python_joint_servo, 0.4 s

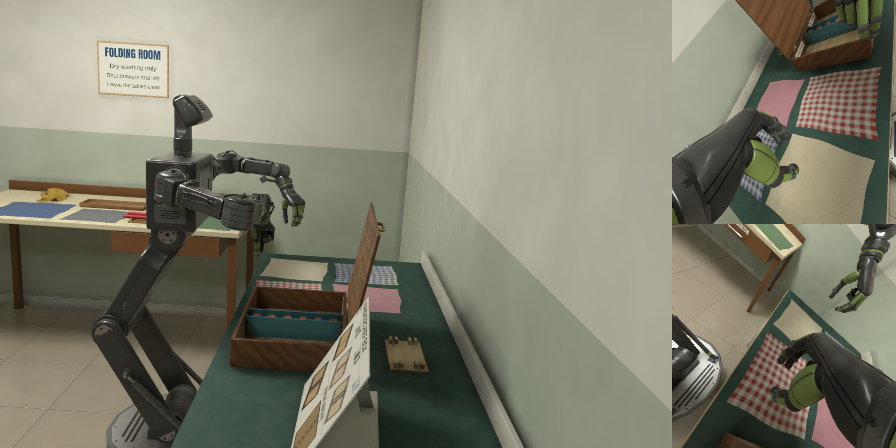R joints 85 42 -96 131 82 -49 -1, 301 -20 186, 0 -1 -100, 0 100 -1, 37, tips 15 21 124, 23 73 126, 6 73 125, -10 40 66, -21 39 59. L joints 55 86 -56 122 97 -55 -14, 390 299 224, -1 -1 -100, -69 72 0, 40, tips 15 -20 125, 23 -74 126, 6 -75 126, -10 -41 66, -21 -39 60. Torso joints 473. Base. Camera 551 -2043 777, 1 97 -23, 100 0 6
right.servo_j([1.488, 0.734, -1.673, 2.280, 1.426, -0.850, -0.017])
right.gripper.move(0.037)
right.move_thumb(0.015, 0.021, 0.124)
right.move_index(0.023, 0.073, 0.126)
right.move_middle(0.006, 0.073, 0.125)
right.move_ring(-0.010, 0.040, 0.066)
right.move_little(-0.021, 0.039, 0.059)
left.servo_j([0.967, 1.505, -0.981, 2.122, 1.694, -0.955, -0.251])
left.gripper.move(0.040)
left.move_thumb(0.015, -0.020, 0.125)
left.move_index(0.023, -0.074, 0.126)
left.move_middle(0.006, -0.075, 0.126)
left.move_ring(-0.010, -0.041, 0.066)
left.move_little(-0.021, -0.039, 0.060)
torso.move(0.473)
base.move(0.000, 0.000, 0.000)

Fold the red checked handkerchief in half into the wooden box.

right.servo_j([1.443, 0.629, -1.690, 2.242, 1.311, -0.843, 0.081])
right.gripper.move(0.040)
right.move_thumb(0.015, 0.019, 0.124)
right.move_index(0.023, 0.074, 0.126)
right.move_middle(0.006, 0.074, 0.125)
right.move_little(-0.021, 0.039, 0.060)
left.servo_j([1.010, 1.182, -0.990, 1.969, 1.616, -1.092, -0.343])
left.move_ring(-0.010, -0.041, 0.065)
left.move_little(-0.021, -0.039, 0.059)
